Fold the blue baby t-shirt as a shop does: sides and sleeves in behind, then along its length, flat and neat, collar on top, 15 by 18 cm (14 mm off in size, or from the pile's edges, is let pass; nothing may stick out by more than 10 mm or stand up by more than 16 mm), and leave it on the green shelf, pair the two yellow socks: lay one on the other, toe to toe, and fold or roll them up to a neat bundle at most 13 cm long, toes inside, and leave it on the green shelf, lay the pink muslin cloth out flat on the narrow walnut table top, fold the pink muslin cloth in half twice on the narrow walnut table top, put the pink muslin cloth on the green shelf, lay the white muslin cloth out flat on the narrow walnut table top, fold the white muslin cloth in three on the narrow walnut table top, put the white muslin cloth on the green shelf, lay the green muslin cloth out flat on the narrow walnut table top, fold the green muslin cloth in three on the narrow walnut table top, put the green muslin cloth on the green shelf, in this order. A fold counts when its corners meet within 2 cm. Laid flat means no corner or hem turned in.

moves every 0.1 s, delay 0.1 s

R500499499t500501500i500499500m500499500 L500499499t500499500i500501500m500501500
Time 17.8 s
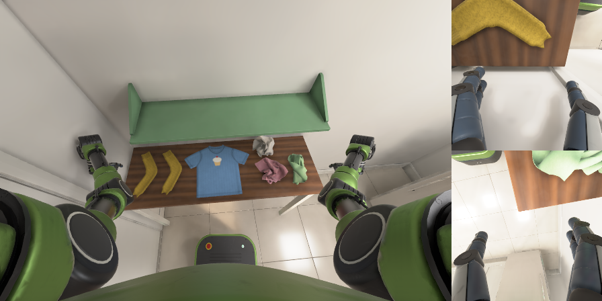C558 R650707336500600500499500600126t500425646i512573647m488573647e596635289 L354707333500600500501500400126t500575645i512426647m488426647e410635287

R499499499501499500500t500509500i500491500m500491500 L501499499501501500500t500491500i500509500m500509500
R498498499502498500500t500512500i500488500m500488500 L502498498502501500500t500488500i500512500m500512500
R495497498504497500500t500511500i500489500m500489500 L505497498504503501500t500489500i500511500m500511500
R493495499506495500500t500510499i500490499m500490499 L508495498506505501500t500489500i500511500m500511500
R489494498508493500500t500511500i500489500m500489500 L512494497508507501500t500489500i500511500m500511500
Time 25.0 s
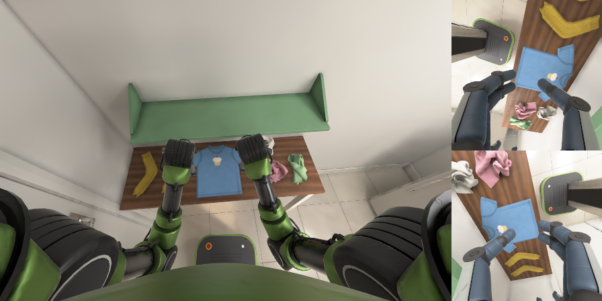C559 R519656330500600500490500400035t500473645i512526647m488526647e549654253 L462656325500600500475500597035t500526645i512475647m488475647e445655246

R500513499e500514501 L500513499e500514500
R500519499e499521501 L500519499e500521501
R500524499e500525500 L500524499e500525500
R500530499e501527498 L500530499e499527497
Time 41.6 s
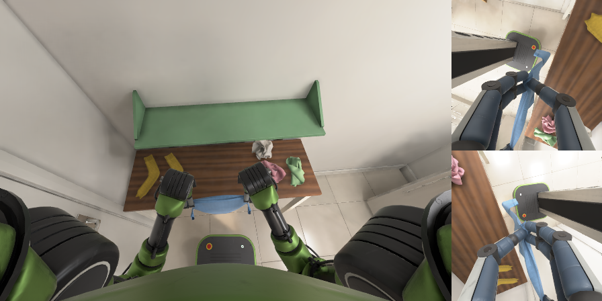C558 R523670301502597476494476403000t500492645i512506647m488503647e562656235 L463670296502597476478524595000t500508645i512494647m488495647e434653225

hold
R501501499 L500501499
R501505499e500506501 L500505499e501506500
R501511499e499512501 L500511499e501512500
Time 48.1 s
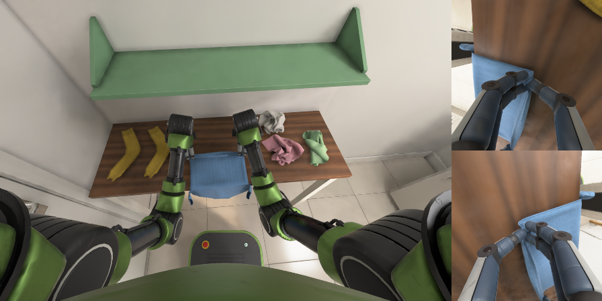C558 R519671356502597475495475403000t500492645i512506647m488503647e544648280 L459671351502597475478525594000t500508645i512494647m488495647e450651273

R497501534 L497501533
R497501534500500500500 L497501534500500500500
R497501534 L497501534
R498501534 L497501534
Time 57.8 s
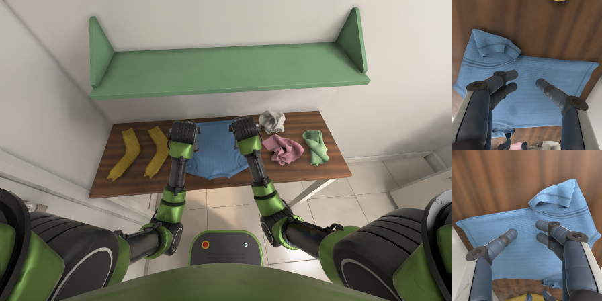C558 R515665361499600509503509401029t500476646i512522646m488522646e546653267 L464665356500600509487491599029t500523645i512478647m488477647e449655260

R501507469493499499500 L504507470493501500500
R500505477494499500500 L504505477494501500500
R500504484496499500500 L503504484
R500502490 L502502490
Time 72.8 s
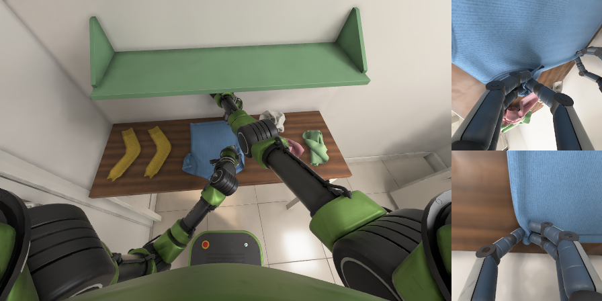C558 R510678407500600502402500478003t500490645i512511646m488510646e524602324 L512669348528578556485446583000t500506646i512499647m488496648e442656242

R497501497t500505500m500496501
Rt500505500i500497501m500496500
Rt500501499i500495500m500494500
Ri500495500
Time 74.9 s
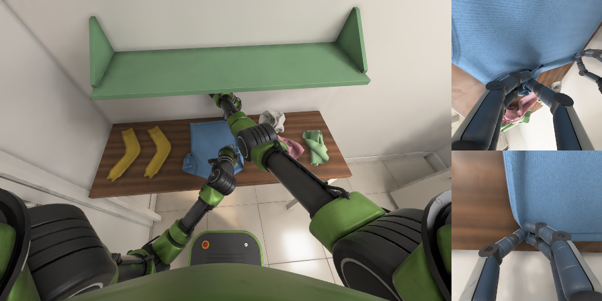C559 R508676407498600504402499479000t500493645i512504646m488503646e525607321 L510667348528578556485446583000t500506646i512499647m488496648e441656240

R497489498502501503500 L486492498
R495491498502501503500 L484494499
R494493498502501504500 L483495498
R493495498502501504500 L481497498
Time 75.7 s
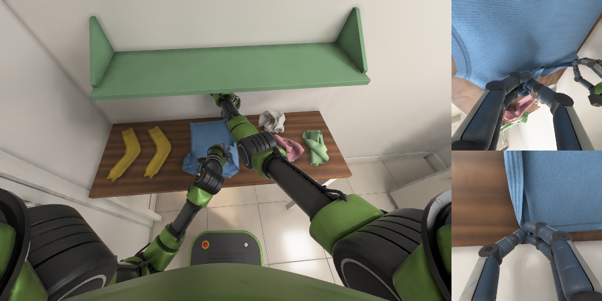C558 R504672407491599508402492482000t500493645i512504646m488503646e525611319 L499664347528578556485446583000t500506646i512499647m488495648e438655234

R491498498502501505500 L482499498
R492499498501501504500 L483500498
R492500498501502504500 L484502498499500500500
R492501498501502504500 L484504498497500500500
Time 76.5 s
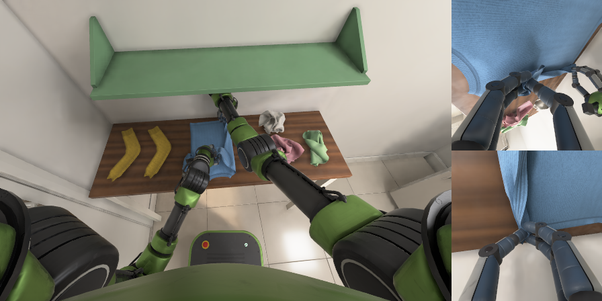C558 R498673406482598511402483485000t500493645i512504646m488503646e525613318 L487667347528581552485450585000t500506646i512499647m488495648e437654228

R493504498 L488513498497500500500
R494504499501501503500 L490512498
R496504499 L492510498498501500500
R497503499500501502500 L494507499
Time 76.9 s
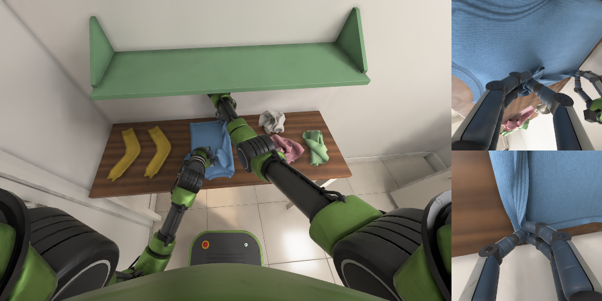C558 R496674406479597512403481486000t500493645i512504646m488503646e525613317 L484671346529582550486452587000t500506646i512499647m488495648e437654226

L496505499499500500500
R499500499
hold
hold
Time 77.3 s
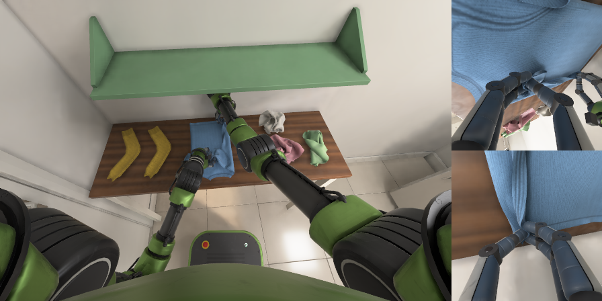C558 R495675406479597512403480487000t500493645i512504646m488503646e525613318 L483672346529582549486453587000t500506646i512499647m488495648e438653225

hold
R499499498t500520488i500486492m500486492 Lt500479488i500515491m500519490
R498499498t500506495i500498497m500499497 Lt500494495i500500497m500504496
R496499498t500489500i500512500m500512500 Lt500511499i500486499m500488498
R495498498t500484501i500518501m500513500 Lt500515500i500480501m500485498
R495498499t500481501i500520501m500520501 Lt500520501i500480500m500481499
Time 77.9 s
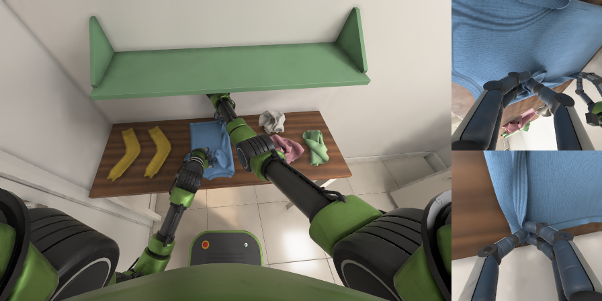C558 R494675406479597512403480487001t500490644i512508645m488508645e524613318 L483672346529582549486453587000t500509644i512494646m488491646e438653225

R495498499t500489501i500512501m500513501 Lt500513501i500486500m500488500
R495498499t500496500i500504500m500507501 Lt500506501i500494500m500494501
R495499498 L500498500t500501500m500499500
R496499498 Lt500499500
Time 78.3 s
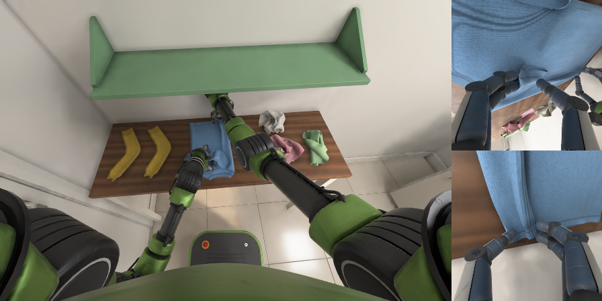C558 R492674406479597512403480487030t500476645i512523647m488523647e523611318 L483672346529582549486453587031t500525646i512477646m488477647e438653225

R496499498501500501500 L501498499499501500500i500501500m500501500
R494499499 L501499499499501501500
R492499498501500502500 L501498499498500501500
R489499498501500502500 L500497499498500502500
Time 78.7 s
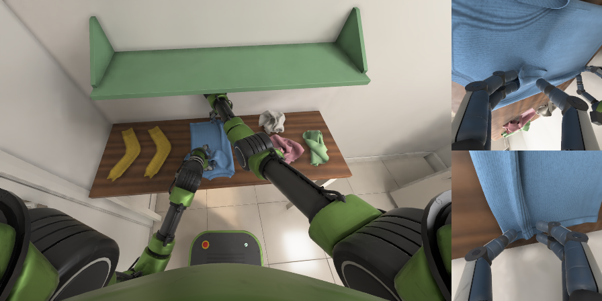C558 R491675406478597512403480487030t500476645i512523647m488523647e522611318 L483672346529583548486454588030t500524645i512477647m488477647e438654226

R487499497501500503500 L499496499497500502500
R486499497502500503500 L499496499496500503500
R487499496502500503500 L499495499496500503500
R491499496503499503500 L498494499496500503500
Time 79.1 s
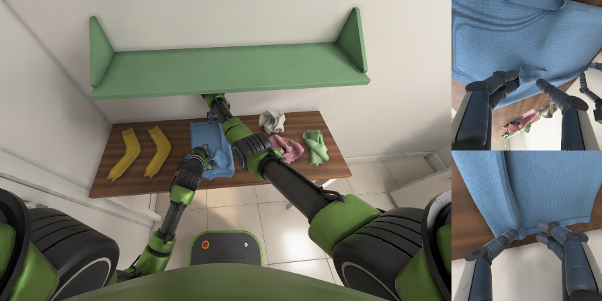C558 R486674405475596514404477486030t500476645i512523647m488523647e521611317 L482671346526585545487457589029t500524645i512477647m488478647e439654228

R495498495503498503500 L498493499495500503500
R499496494504497502500 L496492499495500504500
R500493493506496502500 L495491499495499505500
R501490491506495502500 L493489498495499505500
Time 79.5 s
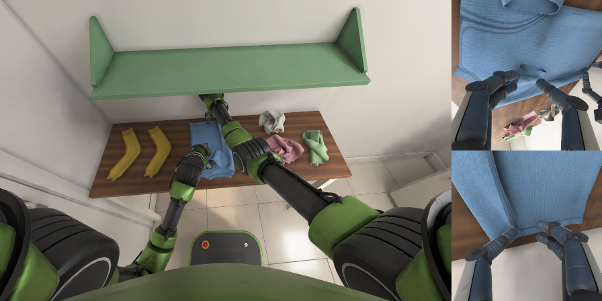C559 R482675401472595517405475484030t500476645i512523647m488522647e519618311 L479671344524588541489461591029t500524645i512477647m488478647e438656229

R501487490507494502500 L492488498495499505500
R502486490506495502500 L491488497495500505500
R502485490506495501500 L491488497495500505500
R502486491505496501500 L492489497496500504500
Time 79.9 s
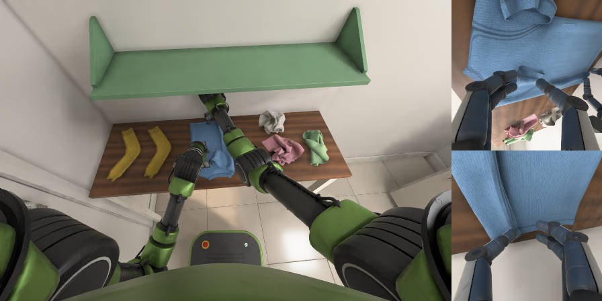C558 R485670401469593522406474476030t500476645i512523647m488522647e524624308 L479666346518591536490465593029t500524645i512477647m488478647e442655235

R502488491504497501500 L493490497497500503500
R502491493 L495492498498500502500
R502493495502498501500 L496494498498500502500
hold
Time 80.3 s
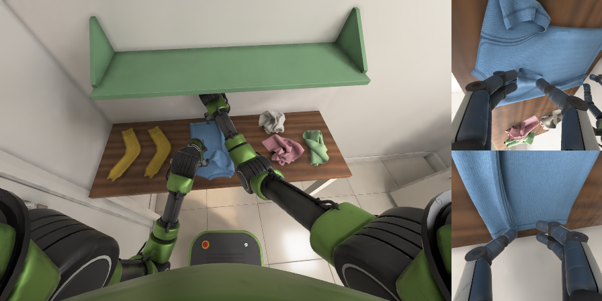C558 R485667399468591524407475472030t500476645i512523647m488522647e525628305 L476663345516593533491468594029t500524645i512477647m488478647e443656237

hold
L500499499
hold
hold
R500499497500499499500t500497500i500503500m500503500 L498499499500499500500t500498500i500501500m500501500
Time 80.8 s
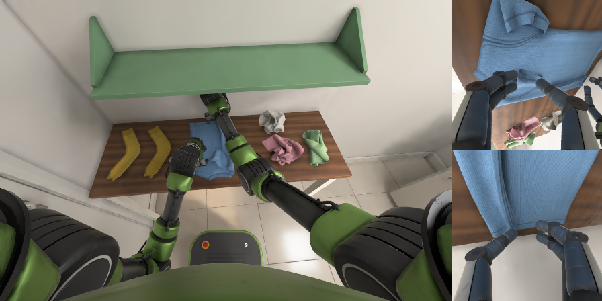C558 R485666399467591525408475471030t500476645i512523647m488522647e526628304 L476663345515594532491469595029t500524645i512477647m488478647e443656238

R500498494500497498500 L494498499t500493498i500505499m500505499
R500498490500495497500m500503500 L489498499499498501500t500498500i500502500m500502500
R501497487501493497500 L483497498498497501500t500493498i500506498m500506498
R500497483501490496500 L477496498497495502500t500499500i500501500m500501500
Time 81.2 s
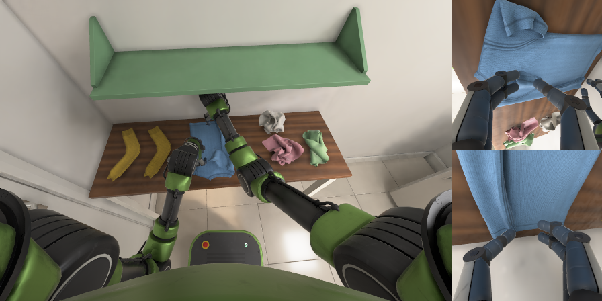C558 R485666397468592523408477467035t500473645i512526647m488525647e526630303 L473662345514594531490470595022t500520645i512481646m488481646e443656238

R500497480501488494500 L472495498497494502500t500501501i500500501m500500501
R499497475501485493500 L467494498497493502500i500498501m500498501
R498497473501483492500 L463494498496493503500t500503501
R497498470501482492500 L461494498495492503500
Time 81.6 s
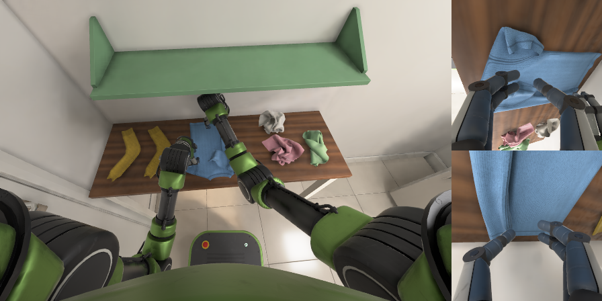C558 R485665390471594520413483453035t500473645i512526647m488526647e526634298 L463661344510595529484473595023t500520645i512481647m488481647e444656238

R497498470501482491500 L461494498495492503500
R496498470501482491500 L462494498495492503500
R496498470501481491500 L463494498495492503500
R495498470502481491500 L464495498495492503500
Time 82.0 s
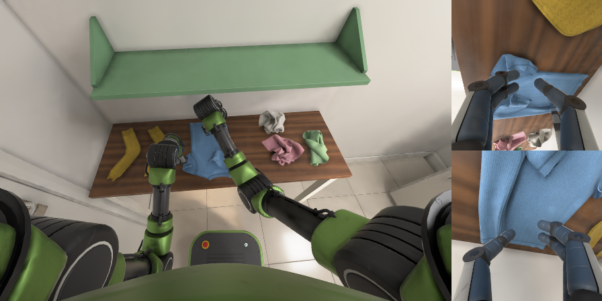C558 R484664381477596516423492437035t500473645i512526647m488526647e527638292 L450659344505597524476478595024t500521645i512480646m488480647e445656241

R495499470502481492500 L465495498495492503500
R495499470501482492500 L466495498495492503500
R494499470501482492500 L467495498496492503500
R493500471500481492500 L468495499497490502500
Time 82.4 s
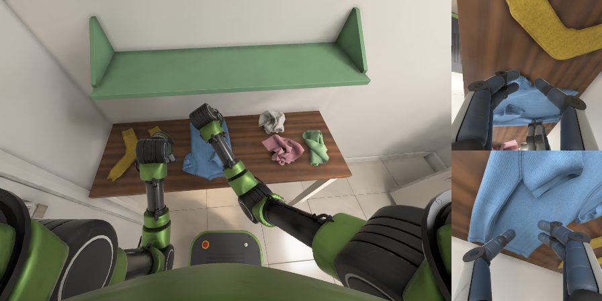C559 R480666369483598513437500422035t500473645i512526647m488526647e525643282 L436659341501598519469482593024t500521645i512480646m488480647e443657243

R491500471499480493500 L468496498499489500500
R489501471498480494500 L469496498500488499500
R486501471498480495500 L469496498501488499500
R483502471498481495500 L470496498501488499500
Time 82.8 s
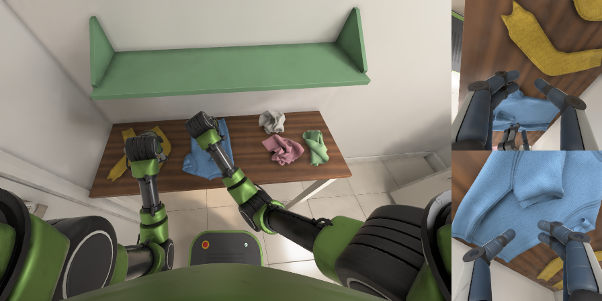C559 R476666360488599509456503410035t500473645i512526647m488526647e525646277 L426658341499598518457483589024t500521645i512480646m488480647e443657246

R480503471498480495500 L471497498501488498500
R478503471498480495500 L472497497501488498500
R476504471498480495500 L473497498501488498500
R474505471498480495500 L474497498502488498500
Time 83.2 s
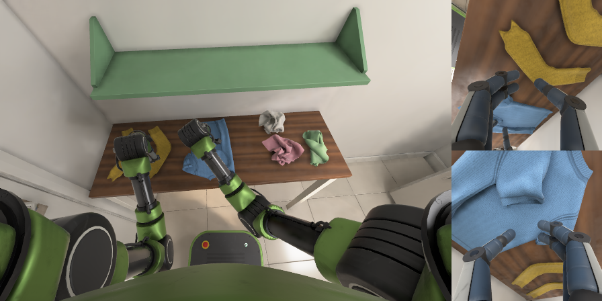C559 R469667351492600505476503403035t500473645i512526647m488526647e524647273 L417657340499598519446484582024t500521645i512480646m488480647e442657248

R472505471498481495500 L475497498502488499500
R472505473498482496500 L477497498501489499500
R473504475498483496500 L479497498501490499500
R477504479499485497500 L483497498501492499500
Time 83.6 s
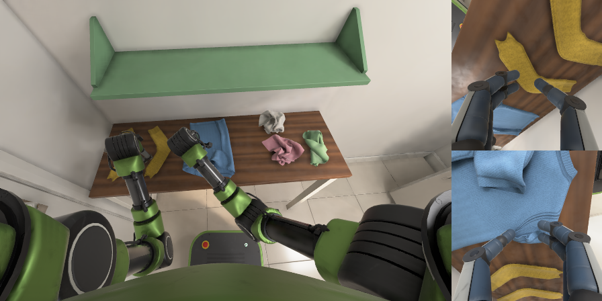C559 R461669342497600502497502400035t500473645i512526647m488526647e521647271 L409657340499598520436484575024t500521645i512480646m488480647e441657250

R481504482499488497500 L487498498501493499500
R486503486499491498500 L490498499500494499500
R490501490499494499500 L494499499
L497499499
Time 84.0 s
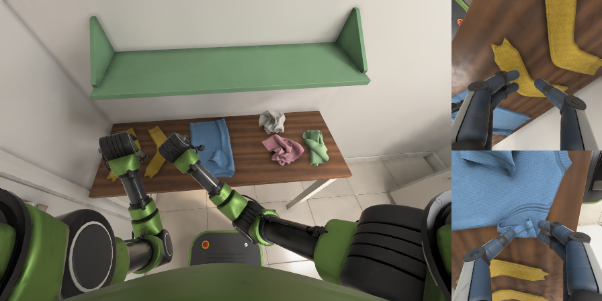C559 R455670337500600500508500400035t500473645i512526647m488526647e520646270 L405656340498598521430484570024t500521645i512480646m488480647e441657251

R498500497500498500500 L499499499500499500500
hold
hold
hold
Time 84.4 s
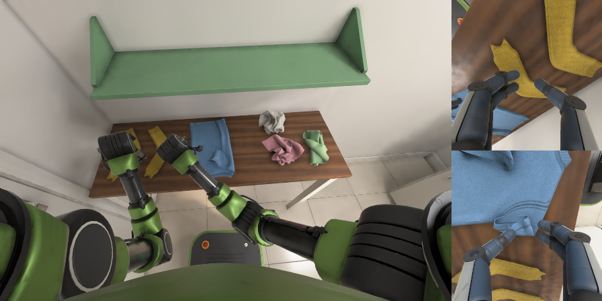C559 R454670337500600500510500401035t500473645i512526647m488526647e519646269 L405656340498598521430484569024t500521645i512480646m488480647e441657251

R501501499
R501502499
R501505499
R502508499
R503511499
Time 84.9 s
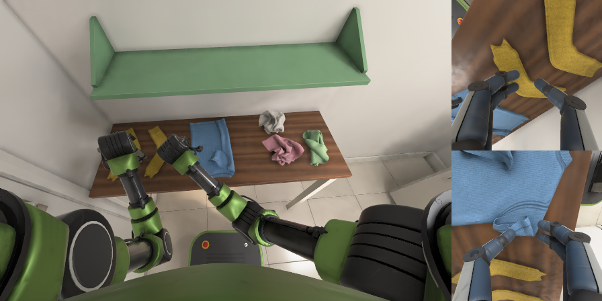C559 R454671337500600500510500401035t500473645i512526647m488526647e520647269 L405656340498598521430484569024t500521645i512480646m488480647e441657251

R503512500
R503512500
R502511500
R502509499
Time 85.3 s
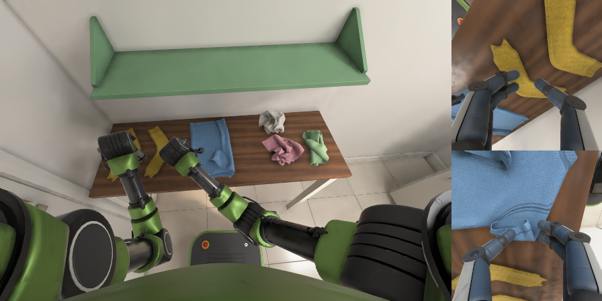C559 R455675337500600500510500401035t500473645i512526647m488526647e521647268 L405656340498598521430484569024t500521645i512480646m488480647e440657251

R502506499
R501503499
hold
R501500499
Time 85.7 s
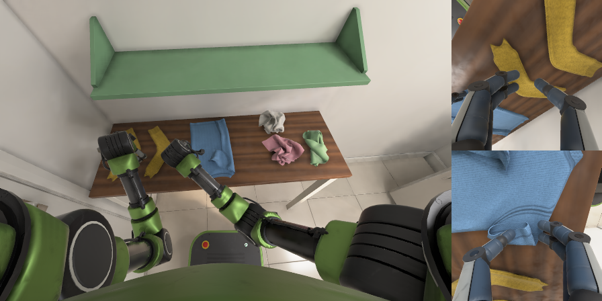C559 R455677337500600500510500400035t500473645i512526647m488526647e522648268 L405656340498598521430484569024t500521645i512480646m488480647e440657251

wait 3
Rt500504500i500496500m500495500
R501500500t500505500i500495500
R501500501i500495500m500495500
Rt500505500i500495500m500494500
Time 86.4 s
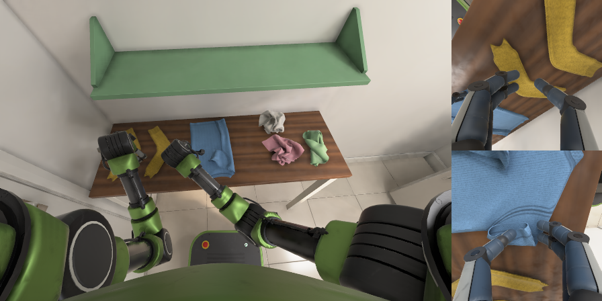C559 R455678337500600500510500401029t500476645i512522647m488522647e522648268 L405656340498598521430484569024t500521645i512480646m488480647e440657251

R500499501t500505500i500495500m500494500
Ri500495500m500494500
R500499501t500505500i500495500m500494500
R501499501t500505500i500495500m500494500
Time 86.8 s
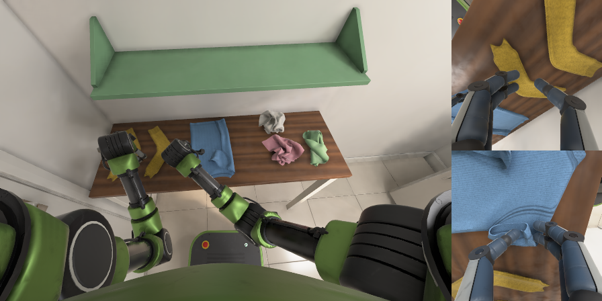C559 R455678338500600500510500401018t500481645i512517647m488516647e521648268 L405656340498598521430484569024t500521645i512480646m488480647e440657251

R501499501i500495500m500494500
R501499501t500505500i500495500m500494500
Rt500505500i500495500m500494500
Rt500505500i500495500m500494500
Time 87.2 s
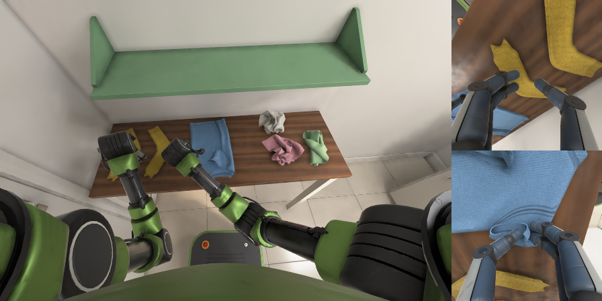C559 R455678338500600500510500401006t500487645i512512647m488509647e521647269 L405656340498598521430484569024t500521645i512480646m488480647e440657251

R501499500t500505500i500495500m500494500
Rt500505500i500495500m500494499
Rt500505500i500494500m500494499
Rt500506500i500494500
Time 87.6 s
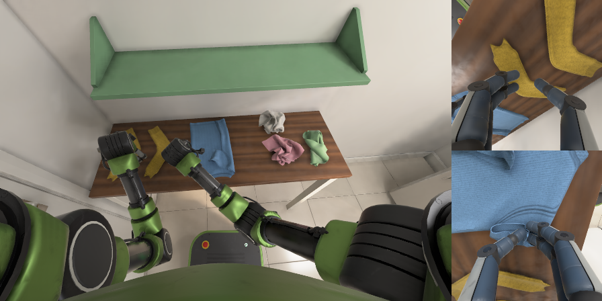C559 R455678338500600500510500401000t500491646i512507647m488505648e521647269 L405656340498598521430484569024t500521645i512480646m488480647e440657251

Rt500503499i500496499m500497499
Rt500511495i500491496m500489496
Rt500520489i500484492m500482491
Rt500526485i500479489m500477488
Ri500480489
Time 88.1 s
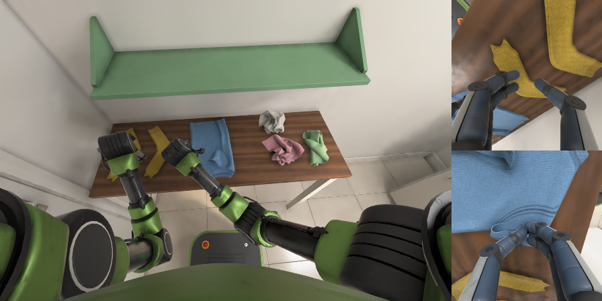C559 R455678338500600500510500401000t500493646i512503647m488503648e521647269 L405656340498598521430484569024t500521645i512480646m488480647e440657251

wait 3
R502498499501500501500i500482490
R503495499503500502500
R504493499505500503500
R505491499506500504500
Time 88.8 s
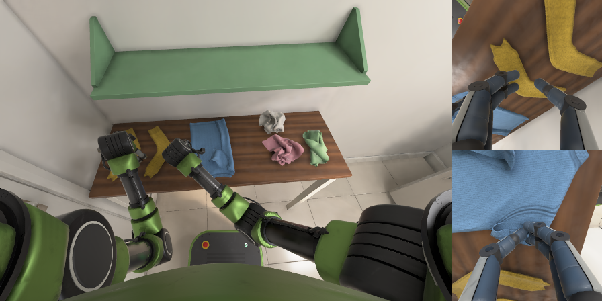C559 R456676338498600503510504401000t500493646i512503647m488503648e522648268 L405656340498598521430484569024t500521645i512480646m488480647e441657251

R506491499506500505500
R505492500505500505500
R505494500504500504500
R503496500
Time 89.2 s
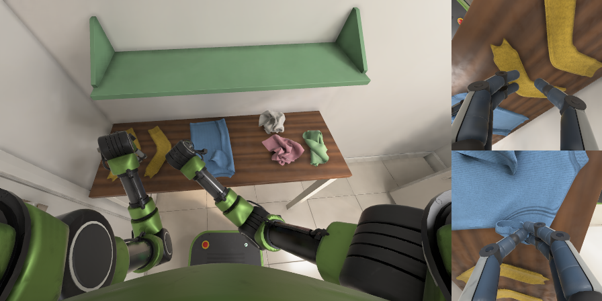C559 R457674339493599509510509401000t500493646i512503647m488503648e525650265 L405656340498598521430484569024t500521645i512480646m488480647e440657251

R502497500502500501500
hold
hold
hold
R502499499501500501500
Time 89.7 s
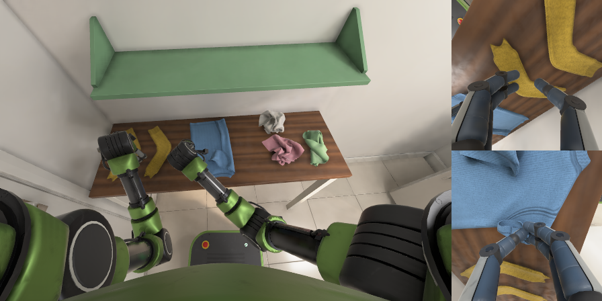C559 R457674339493599510510511401000t500493646i512503647m488503648e526650265 L405656340498598521430484569024t500521645i512480646m488480647e440657251

R502499499502500502500 L502499499501499500500
R504498499504500504500 L503499500501498500500
R505497499506500505500 L504500500501497500500
R507496499509500507500 L506500502501496499500
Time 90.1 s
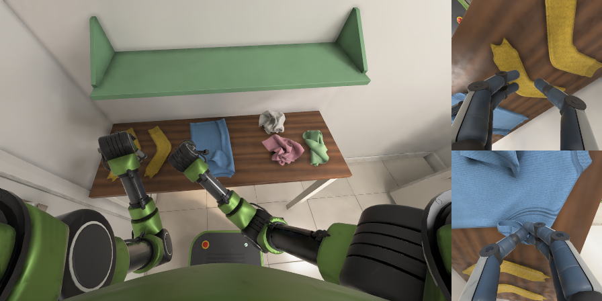C559 R458673339489598514509515402000t500493646i512503647m488503648e528651263 L405656340498598521428484568024t500521645i512480646m488480647e441657251

R509496499510500508500 L507501503501495499500
R510496499512500509500 L510502506501495499500
R511496499513500511500 L512502508501494499500
R511496499515500511500 L515503511501494499500
